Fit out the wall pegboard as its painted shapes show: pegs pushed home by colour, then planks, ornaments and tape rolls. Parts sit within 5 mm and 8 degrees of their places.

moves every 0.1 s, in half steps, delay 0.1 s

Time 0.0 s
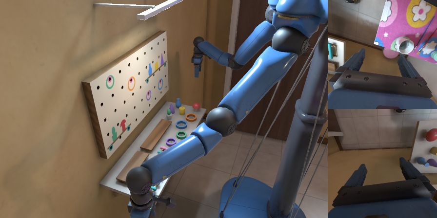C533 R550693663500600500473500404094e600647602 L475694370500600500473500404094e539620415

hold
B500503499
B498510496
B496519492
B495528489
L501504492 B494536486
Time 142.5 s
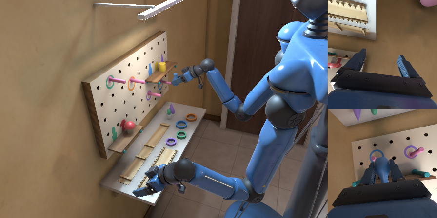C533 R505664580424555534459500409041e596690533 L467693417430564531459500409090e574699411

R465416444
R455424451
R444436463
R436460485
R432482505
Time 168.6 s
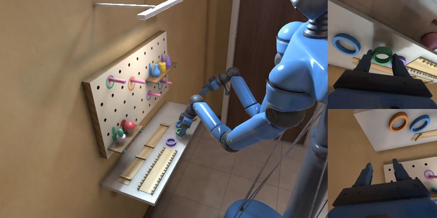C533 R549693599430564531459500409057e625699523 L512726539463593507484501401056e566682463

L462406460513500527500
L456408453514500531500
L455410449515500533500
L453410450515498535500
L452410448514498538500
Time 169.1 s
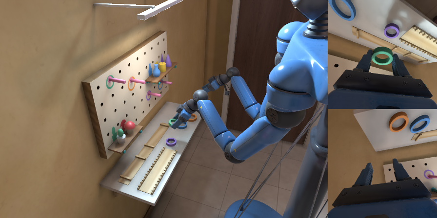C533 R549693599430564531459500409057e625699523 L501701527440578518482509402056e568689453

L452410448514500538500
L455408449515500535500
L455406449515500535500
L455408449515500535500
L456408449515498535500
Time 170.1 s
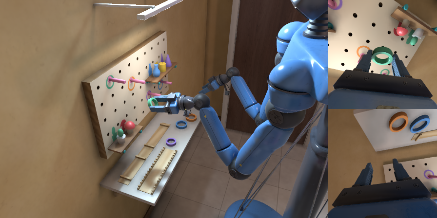C533 R549693599430564531459500409057e625699523 L477650498407516532472523407056e569695436

L462406445515498535500
L462406447515500535500
L460408448515500535500
L460414452515500533500
L458424461514500529500
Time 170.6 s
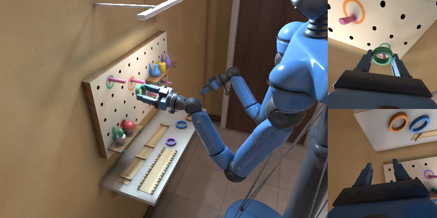C533 R549693599430564531459500409057e625699523 L466625484407481532464525410056e564695432

L462448479510500520500
L467472494506500511500
L481488500
hold
hold
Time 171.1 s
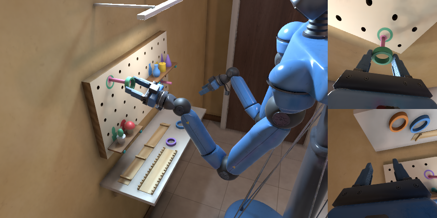C533 R549693599430564532459500409057e625699523 L457615480411467531460526412056e556692433

hold
hold
L478502511
L456502520
L447500523
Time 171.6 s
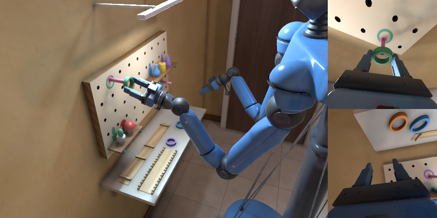C533 R549693599430564532459500409057e625699523 L454615482411467531460526412056e555692434

L447502523
L460508519
L476512512
L491508505
L498502501500500500517
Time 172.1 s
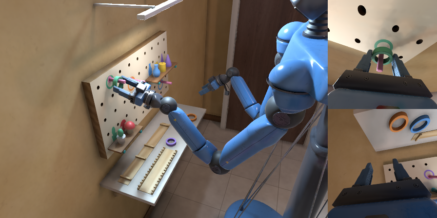C533 R549693599430564532459500409057e625699523 L444617486411467531460526412056e548688437

hold
hold
hold
hold
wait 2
R493512492496500493504 L525502486
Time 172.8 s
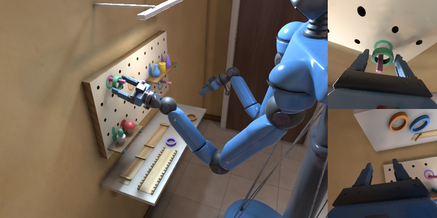C533 R549693599430564532459500409057e625699523 L444617487411467531460526412073e548688437

R483526485493500485512 L547510468497500497500
R473538475491500478500 L554530451493500490500
R471546469489500472519 L550548440489502485500
R468550466486500471500 L535566432485504480500
R466552467487500471507 L521578428481504474500
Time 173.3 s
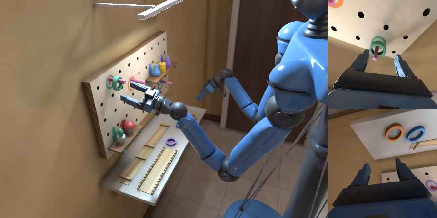C533 R544702594441576527459500409077e621699525 L454623477409475533461524411073e558694430

R466554467487500471500 L513586429478504471500
R467556469487500473505 L511588427478504471500
R469556474488500476500 L512588427478504471500
R473554481491500480500 L514588426478504471500
R482544489494500487500 L514588426478504471500
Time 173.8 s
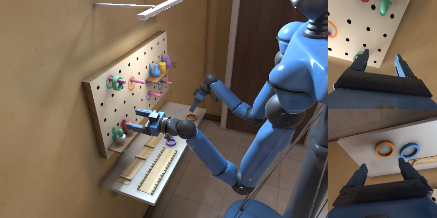C533 R535717586463592517459500409089e611696529 L459646457408506538463516409073e569698419

R489530497 L512588427478504471500
R494516500 L514586426480504471500
L516588424480504471500
L516586424478504471500
L514586426479504473500
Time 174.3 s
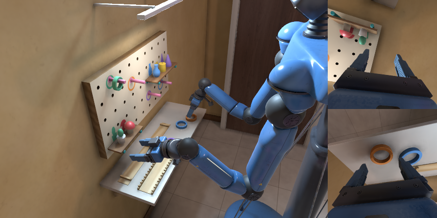C533 R531724584469594514459500409089e609696529 L463671436416538538462508408073e574699413

L514580431479504475500
L514572437482504476500
L511554450486502481500
L508536466489500487500
L503516484
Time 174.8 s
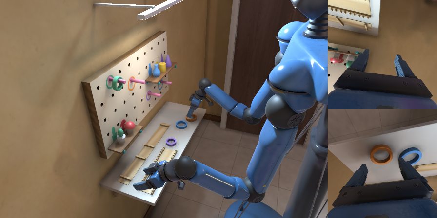C533 R531724584468594514459500409089e609696529 L467691419428561533459501409073e575699411

L501504496
L500500500499500498500
hold
hold
R500514500
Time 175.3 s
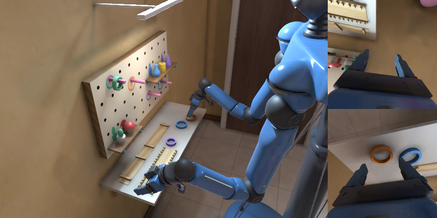C533 R532724584468594514459500409089e609696529 L467693417430565531459500409073e574699411

R502528499
R502536499
R501536502
R500532500
R500524500
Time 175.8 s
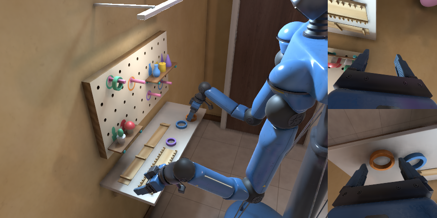C533 R532731585469594514459500409089e611696528 L467693417430565531459500409073e574699411

hold
R502502499
R502500499500500500478
hold
hold
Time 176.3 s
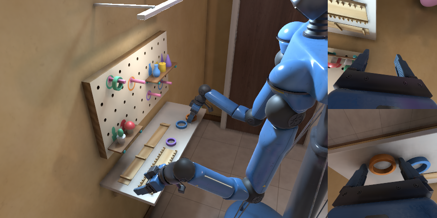C533 R532735584468594514459500409089e611697527 L467693417430564531459500409073e574699411

hold
hold
hold
hold
hold
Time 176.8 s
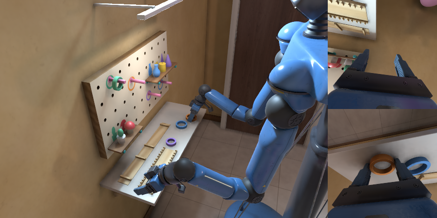C533 R532735584469594514459500409068e611697527 L467693417430564531459500409073e574699411

R496472495501500502500
R491444490502500506500
R478424478506500513500
R468418464511500522500
R460420452513500529500
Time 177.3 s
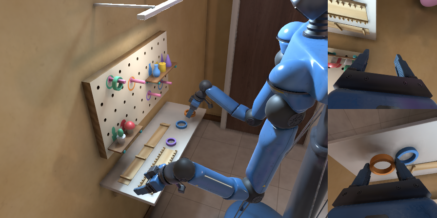C533 R528722581462591517459500409068e611697527 L467693417430565531459500409073e574699411

R454424447515500533500
R453428444515500533500
R453428444515498535500
R453428444515498535500
R453428444515500535500
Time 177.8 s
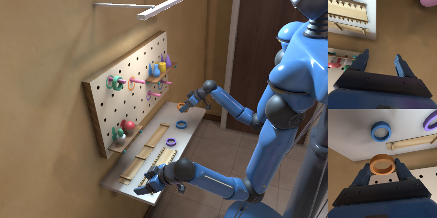C533 R516701566436571529459500409068e616699520 L467693417430564531459500409073e574699411

R453426444515500535500
R455428443515500535500
R455428443515500535500
R457426442515498535500
R457424442515498535500
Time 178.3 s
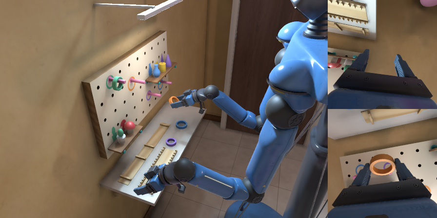C533 R503681550418542538459501409068e618699515 L467693417430564531459500409073e574699411

R457424442515500535500
R456426441515500535500
R458428440515498535500
R458424442515498535500
R460424441515500533500
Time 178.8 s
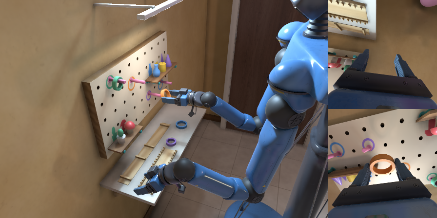C533 R491661534409507541459500409068e614698512 L467693417430564531459500409073e574699411

R460426441515500533500
R460426441515500535500
R458432448515500533500
R457440457514500529500
R459458475510500520500
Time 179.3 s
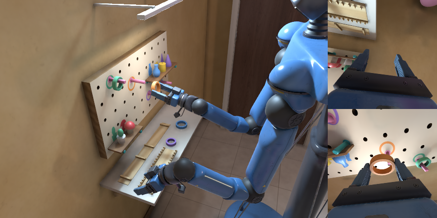C533 R480641519412473540459500409068e602695507 L467693417430564531459500409073e574699411

R466476492505498509500
R484490501501498504500
R496496501501500502500
hold
hold
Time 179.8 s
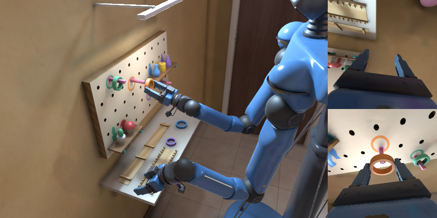C533 R474636516414466538459500409068e595692506 L467693417430564531459500409073e574699411

R480500510
R459500522
R448498527
R447502525
R460508519
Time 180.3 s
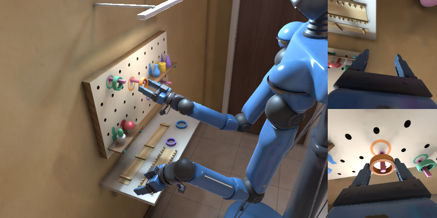C533 R465636521414466538459500409068e589690506 L467693417430564531459500409073e574699411

R478512509
R491508505
R499502503500500500517
hold
hold
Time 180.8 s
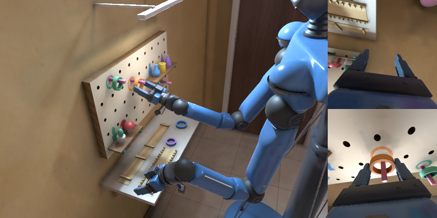C533 R460638523414465538459500409068e585687507 L467693417430564531459500409073e574699411

hold
hold
hold
R527502493499500498500 L508504527497508499500
R555506489499500496500 L516512558492516496500
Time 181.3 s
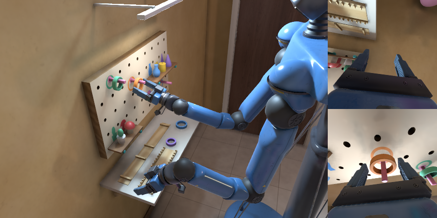C533 R461638523414466538459500409085e585687507 L467693417431565532459500409073e574699411

R576516503495500491500 L524516583489522493500
R586526525493500485500 L529518598489526491500
R583538549492500482500 L531522605489528491500
R574546567489500478500 L532524607489530491500
R568550575488502476500 L530522606487530492500
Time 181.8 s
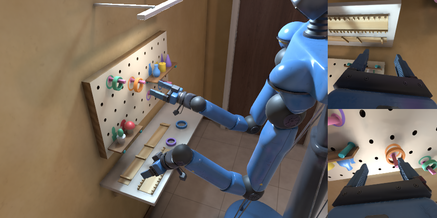C533 R482646529410480540459500409085e602695509 L474699442444573539439495421073e575699414

R566550576490502476500 L529520604487530492503
R568550575490500474500 L531522604488530489500
R570548574488500475500 L531522604488530489500
R569548572488500476500 L531520605489530491500
R569550572488500476500 L531520604489528491500
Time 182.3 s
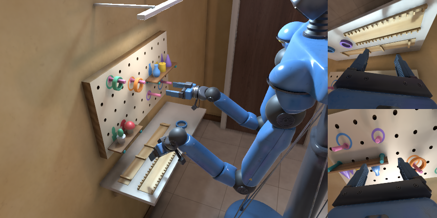C533 R501660550409505541459500409085e619699514 L483705471462582543418493443076e569698420

R570550574488500475500 L531522604489528491500
R570550574490502474500 L531522604489530491500
R569550572490502474500 L530520602488530489500
R569550572488500475500 L530520600488528489500
R572550574488500475500 L530522600489528491500
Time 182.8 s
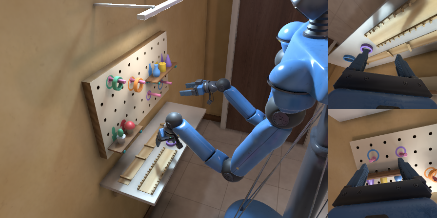C533 R520673570413531539459500409085e628700514 L491711500482590540405495468076e561694432

R572550574490502474500 L528526596489528493500
R571550572490502474500 L523532587490524495500
R571548572488500476500 L519540572492518494500
R568544569488500476500 L511540547
R561542560491502478500 L503534524499504498500
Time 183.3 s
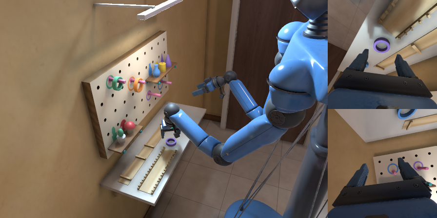C533 R540687590423554534460500409085e627700517 L498721523496594534401500489076e554687447

R546530544495502483500 L499518509
R531518530496500489500
R516510516 L499500498
R506502505499502498500
hold
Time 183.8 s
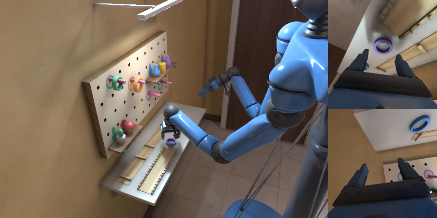C533 R549694599430564531459500409085e625699523 L498724525497594534400500490076e553686449

hold
L500514500
L500528500
R500500500 L502536499
L502536499
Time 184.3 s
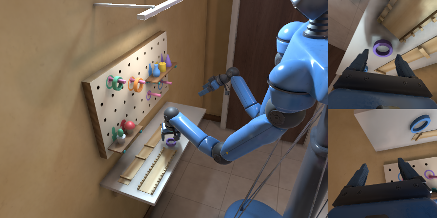C533 R549693599430564532459500409085e625699523 L498728525497594534400500490076e554686449

L500530500
L500522500
L500512500
hold
hold
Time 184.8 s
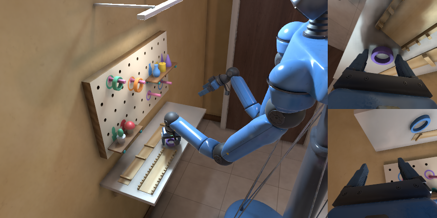C533 R549693599430564532459500409085e625699523 L498735525497594534401500490076e554687448

L500498500501500502478
hold
hold
hold
hold
hold
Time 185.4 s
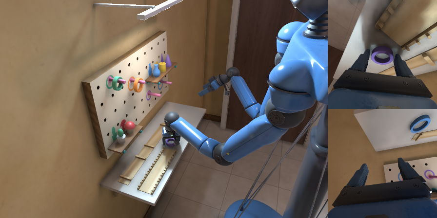C533 R549693599430564532459500409085e625699523 L498734525496594534401499490062e555687448

hold
hold
L501472502503498501500
L499444504506498505500
L498432513513496515500
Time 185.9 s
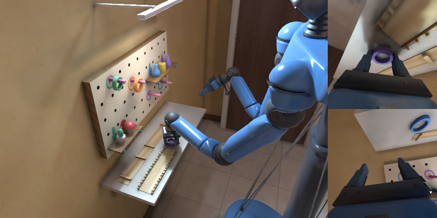C533 R549693599430564532459500409085e625699523 L498732526496594535401499489056e555687448

L496434520518492524500
L497446524521490527500
L495458525524490528500
L495462525524490530500
L495460523524490528500
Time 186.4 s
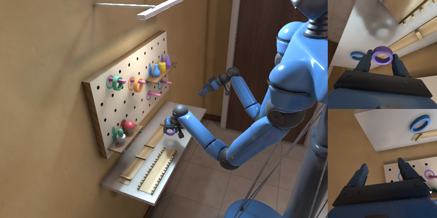C533 R549693599430564532459500409085e625699523 L497716531474584549404481481056e561691444

L495460523524492528500
L495462523524492528500
L497460522524490530500
L498460521524490530500
L498458521524490528500
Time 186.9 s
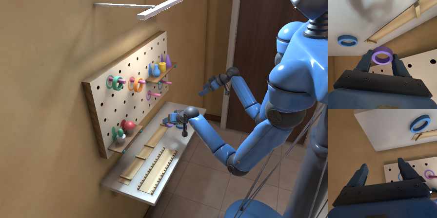C533 R549693599430564532459500409085e625699523 L495706537449560561414462466056e569695439

L496460520524490528500
L496460520524490528500
L498460520522490529500
L500456519522490529500
L500458519524492528500
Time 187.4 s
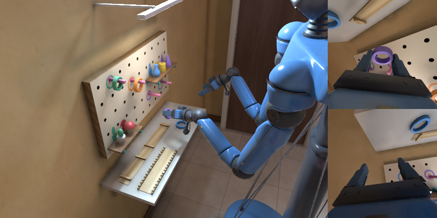C533 R549693599430564532459500409085e625699523 L494694543431530565430450449056e574696437

L499458517524492530500
L499456517524490530500
L501456516524490528500
L501458516523490526500
L497462516521490527500
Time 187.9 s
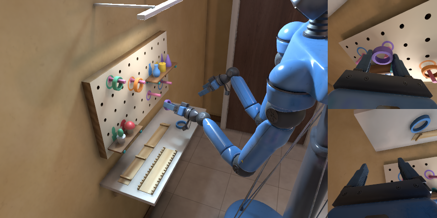C533 R549693599430564532459500409085e625699523 L494683548422495562450447432056e575695440

L493462517521492525500
L485472517514496519500
L478482515510498512500
L482490510
hold
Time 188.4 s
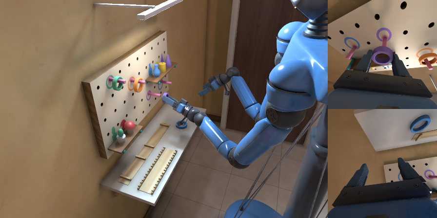C533 R549693599430564532459500409085e625699523 L491675553421471555464450422056e571692448

hold
hold
hold
L480500509
L457500518
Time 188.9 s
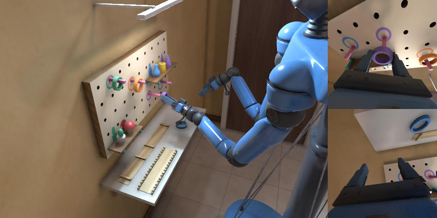C533 R549693599430564532459500409085e625699523 L490675553421471555464450421056e571691449

L445500524
L445502524
L459506517
L476512510
L491510505
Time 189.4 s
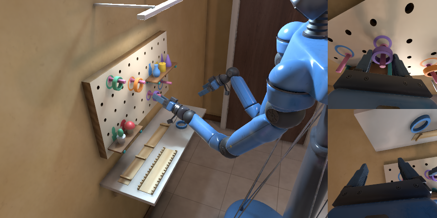C533 R549694599430564532459500409085e625699523 L478675559421470554464450421056e563685457

L498502501500500500517
L500500500
hold
hold
hold
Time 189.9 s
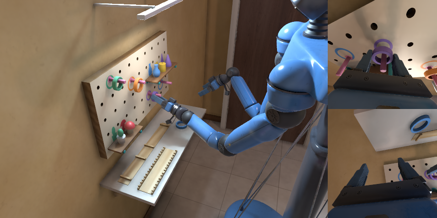C533 R549693599430564532459500409085e625699523 L476677559422470554464450421062e562684459

hold
hold
hold
R481514481496500493500 L520500485500498500500
R463528462493500483500 L542502466499498498500
R447538445491500478500 L544504440499498492500
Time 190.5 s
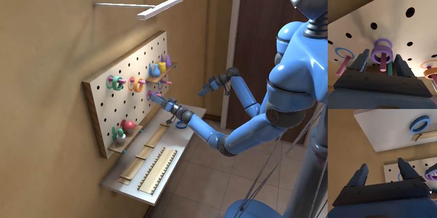C533 R548695598432566531459500409085e624699523 L478677558421471554464450421073e563685457

R437544434488500475503 L535504420501496485500
R433550427487500473500 L514508405502496480500
R433550429487498471500 L495510399502494479500
R434550431487498471500 L484512396499494477500
R435550433487500473500 L481514395501494477500
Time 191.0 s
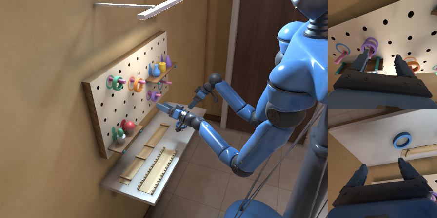C533 R531707580450584523459500409088e615698524 L485679536416483551460456420073e574696437

R441552441488500476500 L481512395501494477500
R449552453492500482500 L483512394500492475500
R464546472494500489500 L484512396500492475500
R480536490496500495500 L482512397500494475500
R493520498 L484512396500494475500
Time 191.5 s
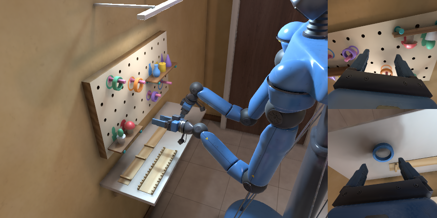C533 R516722566468594515459501409088e602694525 L480682507411503546456466417073e582700420

L484514396501492477500
L484514396501492477500
R500498500 L484512396500494475500
L486512395500494475500
L486512395500494475500
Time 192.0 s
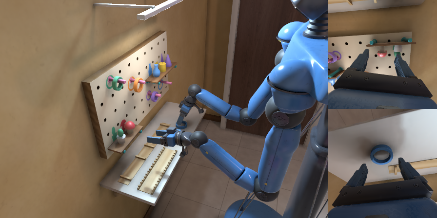C533 R515724566469594514459500409088e602694526 L475686478412524541454477414073e589700412

R500500500 L484512398498494475500
L484512398498492475500
L486514395500492475500
L486512395500494475500
L486512395500494475500
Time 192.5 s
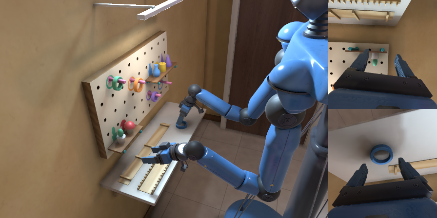C533 R515724566469594514459500409088e602694526 L471689449418544536455488412073e589700413

L486512395500492475500
L486512404499492477500
L488510416500494479500
L492508435499496484500
L494506456499496490500
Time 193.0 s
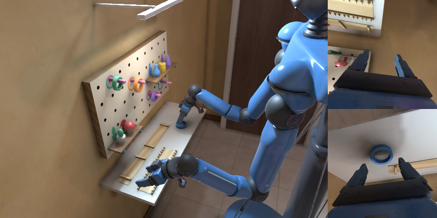C533 R515724566469594514459500409088e602694526 L468692423428561533458498409073e577700412

L497502478
hold
hold
hold
R500514500
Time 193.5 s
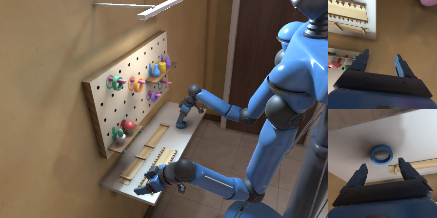C533 R515724566469594514459500409088e602694526 L467693416430564531459500409073e574699411

R500528500
R502536499
R502536499
R502532499
R502522499
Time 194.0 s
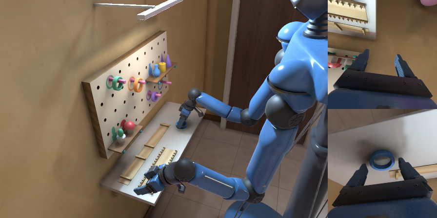C533 R515731566469594514459500409088e604695525 L467693417430564531459500409073e574699411

R500512500
hold
hold
R500500500500500500478
hold
hold
